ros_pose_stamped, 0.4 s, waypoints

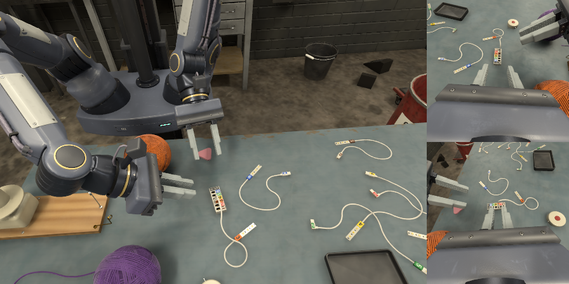R 525 135 954, -11 79 -61, 99 14 0, 15. L 422 185 939, 79 10 -60, 13 -99 0, 42. Camera 811 174 1395, -68 5 -73, 11 99 -4
right_pose: {position: {x: 0.5251, y: 0.1348, z: 0.9542}, orientation: {x: -0.588, y: -0.676, z: -0.291, w: 0.336}}
right_gripper: {position: 0.0153}
left_pose: {position: {x: 0.4216, y: 0.1847, z: 0.9388}, orientation: {x: -0.892, y: -0.058, z: -0.447, w: 0.029}}
left_gripper: {position: 0.0423}

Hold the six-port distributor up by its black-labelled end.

finished: true
